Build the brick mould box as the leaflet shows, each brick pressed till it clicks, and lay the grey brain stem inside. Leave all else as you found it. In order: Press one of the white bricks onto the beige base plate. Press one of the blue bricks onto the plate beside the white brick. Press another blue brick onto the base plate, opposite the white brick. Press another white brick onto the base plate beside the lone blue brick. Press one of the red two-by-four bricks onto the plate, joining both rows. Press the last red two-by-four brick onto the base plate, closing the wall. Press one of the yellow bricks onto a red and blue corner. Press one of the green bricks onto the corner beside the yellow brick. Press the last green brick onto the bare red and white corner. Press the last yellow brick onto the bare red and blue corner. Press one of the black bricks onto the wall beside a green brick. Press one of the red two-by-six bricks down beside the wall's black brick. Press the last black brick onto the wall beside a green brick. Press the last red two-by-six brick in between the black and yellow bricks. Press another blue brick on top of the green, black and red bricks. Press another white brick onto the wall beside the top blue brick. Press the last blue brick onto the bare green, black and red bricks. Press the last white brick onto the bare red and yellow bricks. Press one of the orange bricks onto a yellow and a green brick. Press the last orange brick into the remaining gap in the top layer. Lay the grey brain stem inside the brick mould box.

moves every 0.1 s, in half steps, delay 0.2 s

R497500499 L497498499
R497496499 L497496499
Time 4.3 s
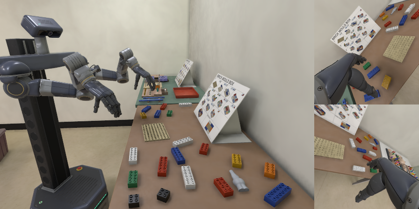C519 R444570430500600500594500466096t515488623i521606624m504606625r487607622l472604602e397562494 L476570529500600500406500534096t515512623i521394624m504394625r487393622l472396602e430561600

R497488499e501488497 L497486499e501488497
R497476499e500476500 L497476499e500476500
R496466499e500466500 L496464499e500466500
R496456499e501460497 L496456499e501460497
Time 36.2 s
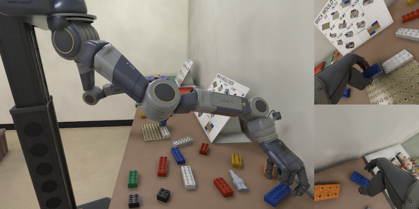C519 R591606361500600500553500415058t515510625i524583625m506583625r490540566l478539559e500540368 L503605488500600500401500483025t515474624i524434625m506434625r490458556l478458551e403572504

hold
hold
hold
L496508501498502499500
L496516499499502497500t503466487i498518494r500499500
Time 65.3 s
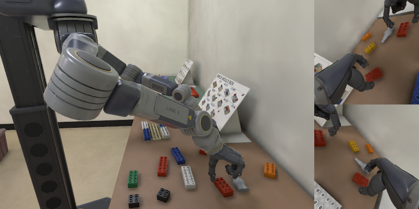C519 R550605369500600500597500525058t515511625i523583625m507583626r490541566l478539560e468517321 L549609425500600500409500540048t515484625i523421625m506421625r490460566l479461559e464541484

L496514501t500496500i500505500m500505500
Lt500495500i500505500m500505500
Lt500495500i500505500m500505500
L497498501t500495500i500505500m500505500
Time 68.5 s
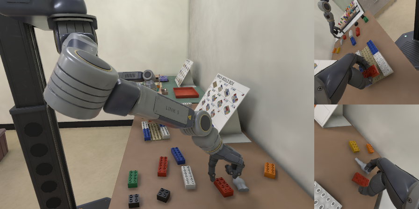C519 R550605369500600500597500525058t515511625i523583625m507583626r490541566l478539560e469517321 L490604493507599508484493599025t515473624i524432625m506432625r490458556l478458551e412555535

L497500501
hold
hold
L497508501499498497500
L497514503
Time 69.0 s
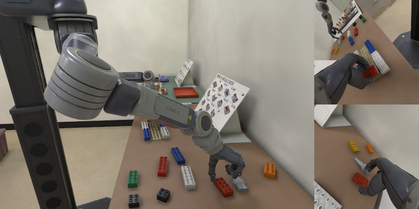C519 R550605369500600500597500525058t515511625i523583625m507583626r490541566l478539560e469517321 L489604493506599508485493599025t515473624i524432625m506432625r490458556l478458551e413555535

L495512503498498499500
L495504503
L496504501497500501500
L497508501494500504500
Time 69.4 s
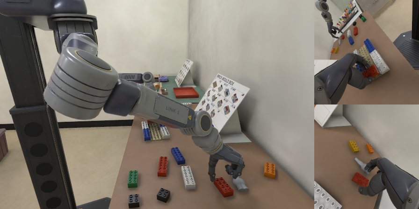C519 R550605369500600500597500525058t515511625i523583625m507583626r490541566l478539560e469517321 L489606493507600507484494598025t515473624i524432625m506432625r490458556l478458551e411556534

L501512504489500507500
L503514505487500508500
L501512503492500506500
L499508502
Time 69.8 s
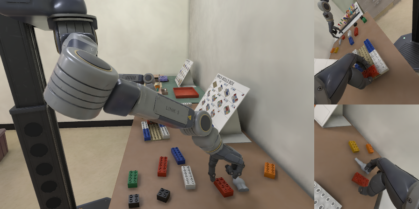C519 R550605369500600500597500525058t515511625i523583625m507583626r490541566l478539560e469517321 L489608493503600501484499599025t515473624i524432625m506432625r490458556l478458551e413557534

L497506501500500500500
L497508501
hold
hold
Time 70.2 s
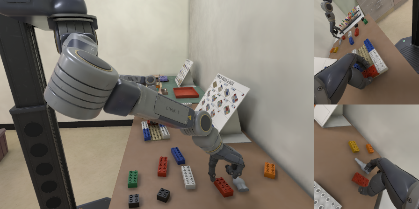C519 R550605369500600500597500525058t515511625i523583625m507583626r490541566l478539560e469517321 L489610494501600499484501599025t515473624i524433625m506432625r490458556l478458551e413557533

hold
L498500499
L498496499
hold
L498498499
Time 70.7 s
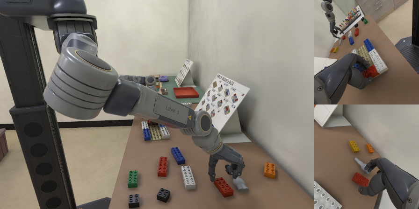C519 R550605369500600500597500525058t515511625i523583625m507583626r490541566l478539560e469517321 L489610494501600499484501599025t515473624i524433625m506432625r490458556l478458551e413557533

L498500499
L498502499
L498506499
L497506501
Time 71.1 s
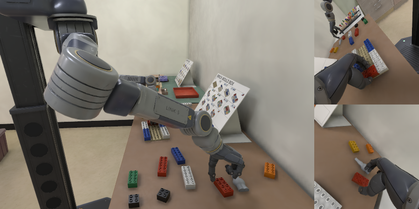C519 R550605369500600500597500525058t515511625i523583625m507583626r490541566l478539560e469517321 L489610493501600499484501599025t515473624i524433625m506432625r490458556l478458551e413557533

L497504501499500502500
hold
hold
R500510500t500504500i500496500m500495500 L497510501
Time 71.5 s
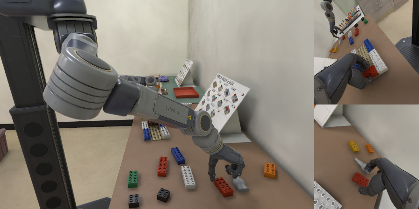C519 R550605369500600500597500525058t515511625i523583625m507583626r490541566l478539560e469517321 L489611493500600499484501599025t515473624i524433625m506432625r490458556l478458551e414557533

R501522496i500495500 L497514501
R501526496t500504500i500495500m500495500 L497520501
R501526498500502500500t499504500i500495500m500494500 L497526501
R499522502i500495500m500494500 L496526501i497517495r500499500
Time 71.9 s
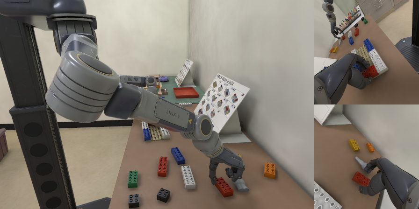C519 R550610368500600500597500525049t516514625i523578625m507578626r490541566l478539560e469519322 L489612493500600499484501599025t515473624i524433625m506433624r490458556l478458551e414557533

R499514502t500504500i500495500m500494500 L497524501
R499506502t500505500i500495500m500494500
Rt500505500i500495500m500494500
Rt500505500i500495500m500494500 L497516501
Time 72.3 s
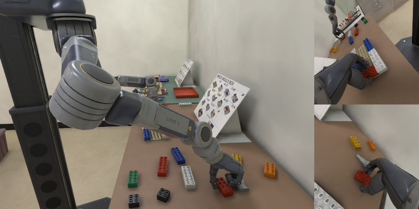C519 R550613368500600500597500524037t515519625i523572625m507570626r490541566l478539560e469522323 L489612493500600498484502599025t515473624i524433625m506433624r490457556l478458551e414557533

Rt500506500i500495500m500494500 L497510501
Rt500506500i500495500m500494500 L497506501
Rt500501499i500495500m500499499 L497502501
Ri500497500 L497502501
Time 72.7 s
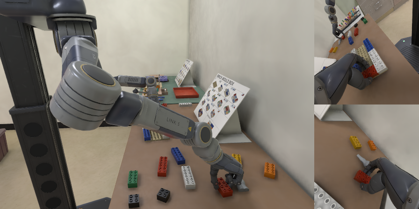C519 R550613368500600500597500524029t515522625i524567626m507565626r490541566l478539560e469522323 L489612493500600499484501599025t515473624i523433625m506433624r490457556l478458551e414557533

Rt501517496i499495498m499492497r500500499l501500499 L497502501
Rt503531491i499489496m499486495r500500497l501500497
Rt504540485i498484494m499481492
Rt504537485r500500497 Lt503474491i499513496m500513495
